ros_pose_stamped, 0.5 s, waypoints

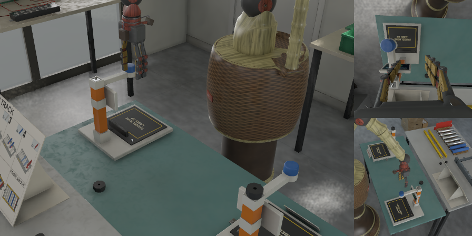R 504 -9 324, 3 1 -100, -50 86 -1, 75. Base. Camera 757 1409 1050, -24 -80 -55, -96 28 1
pose: {position: {x: 0.5042, y: -0.0091, z: 0.3239}, orientation: {x: -0.260, y: 0.965, z: 0.000, w: 0.015}}
gripper: {position: 0.0747}
base: {forward: 0.0000, left: 0.0000, turn_left: 0.000}

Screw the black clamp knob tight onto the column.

pose: {position: {x: 0.5318, y: 0.1088, z: 0.2390}, orientation: {x: -0.523, y: 0.853, z: -0.001, w: 0.012}}
base: {forward: 0.0002, left: -0.0001, turn_left: 0.000}
